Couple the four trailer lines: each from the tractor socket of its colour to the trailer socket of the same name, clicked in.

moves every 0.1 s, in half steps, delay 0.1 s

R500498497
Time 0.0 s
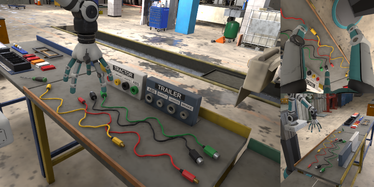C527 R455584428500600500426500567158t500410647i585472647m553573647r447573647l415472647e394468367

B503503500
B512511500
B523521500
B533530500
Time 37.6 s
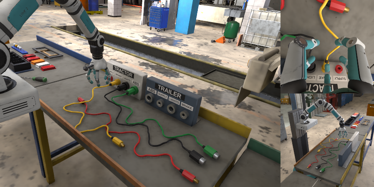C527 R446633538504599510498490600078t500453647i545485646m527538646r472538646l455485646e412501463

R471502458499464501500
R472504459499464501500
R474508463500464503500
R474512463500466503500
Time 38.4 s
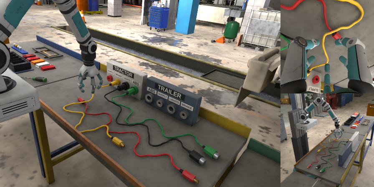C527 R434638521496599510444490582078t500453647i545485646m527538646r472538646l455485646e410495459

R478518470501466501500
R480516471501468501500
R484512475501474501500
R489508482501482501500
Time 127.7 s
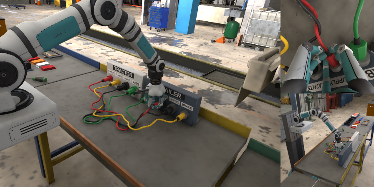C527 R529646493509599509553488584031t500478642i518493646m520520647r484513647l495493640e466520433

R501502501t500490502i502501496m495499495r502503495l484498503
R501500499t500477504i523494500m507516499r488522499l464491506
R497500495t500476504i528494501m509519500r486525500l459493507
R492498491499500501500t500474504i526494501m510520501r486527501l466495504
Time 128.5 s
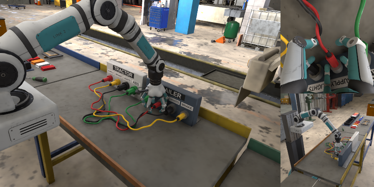C527 R529646492508599508553489584082t500451646i546485646m529540646r471540646l454485646e466519433

R486492485i499500500m499499500
R483488483t500491501
R479482479500500503500t500490502
R470468471
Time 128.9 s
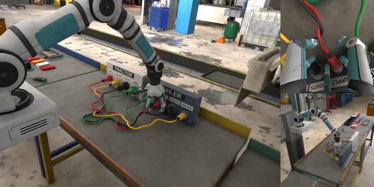C527 R527645490509599509552488584078t500453645i545485646m528538646r472538646l455485646e465516432

R462454461
R462438458t500500501
R462434458t500508499
R462434458t500509499
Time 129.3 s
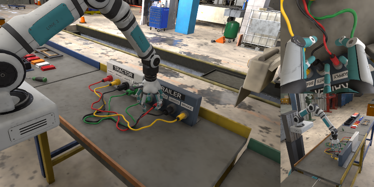C527 R521638484508599509552488584085t500443648i545485646m528538646r472538646l455485646e460505427

R464436460
R470448468
R479462476
R489480485
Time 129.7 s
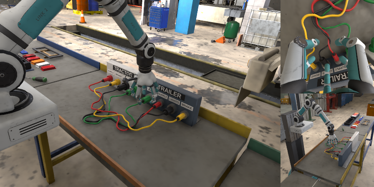C527 R513623475508599509553488584079t500452647i545485646m528538646r472538646l455485646e452492419

hold
hold
hold
hold
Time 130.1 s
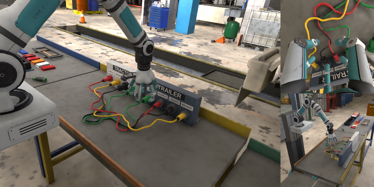C527 R511621473507599509553489584079t500452647i545485646m528538646r472538646l455485646e450490417

hold
hold
hold
hold
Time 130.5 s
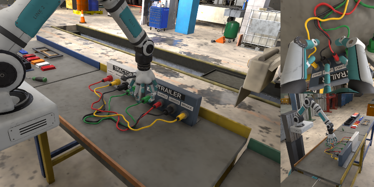C527 R511621473507599509553489584079t500452647i545485646m528538646r472538646l455485646e451490417

hold
hold
hold
hold
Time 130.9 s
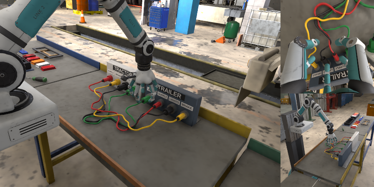C527 R512621474507599509553489584079t500452647i545485646m528538646r472538646l455485646e451490418

done
